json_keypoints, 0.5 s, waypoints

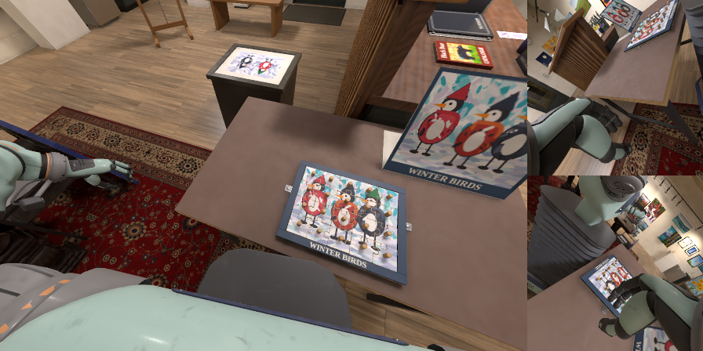R 240 -483 202, 0 0 -100, 17 99 0, 26, tips 13 20 104, 20 59 105, 5 58 105. L 292 446 112, 0 0 -100, -77 64 0, 27, tips 13 -20 104, 20 -59 105, 5 -59 106. Camera 140 -7 531, 49 13 -86, 18 -98 -4
{"right": {"points": [240.1, -483.0, 322.3, 236.3, -505.8, 202.4, 244.0, -460.4, 202.3], "thumb": [12.6, 19.9, 103.9], "index": [20.2, 58.8, 105.2], "middle": [5.0, 58.4, 105.1]}, "left": {"points": [291.5, 445.6, 231.7, 273.7, 460.8, 111.7, 309.5, 430.7, 111.7], "thumb": [13.1, -19.7, 104.4], "index": [19.6, -59.0, 104.9], "middle": [5.5, -59.1, 105.5]}}

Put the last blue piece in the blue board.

{"done": true}
